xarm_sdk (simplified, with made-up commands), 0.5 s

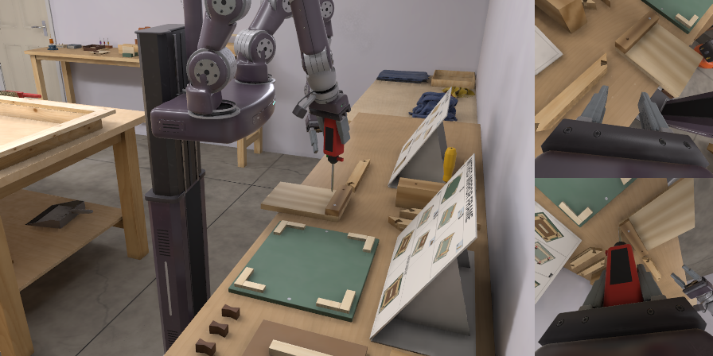R 358 -79 267, 21 34 -92, -87 50 -1, 46. L 287 257 109, 28 -59 -76, -91 -42 -1, 54. Base. Camera 482 -1283 659, -23 89 -39, 97 25 0
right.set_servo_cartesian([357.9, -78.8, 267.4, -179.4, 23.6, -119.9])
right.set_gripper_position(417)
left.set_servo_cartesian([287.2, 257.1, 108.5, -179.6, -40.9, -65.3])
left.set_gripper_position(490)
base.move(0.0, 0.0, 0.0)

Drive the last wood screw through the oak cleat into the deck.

right.set_servo_cartesian([356.8, -78.9, 268.3, -179.3, 23.5, -119.8])
right.set_gripper_position(325)
left.set_servo_cartesian([286.7, 257.1, 108.6, -179.5, -41.0, -65.3])
base.move(-2.9, -144.7, 9.9)
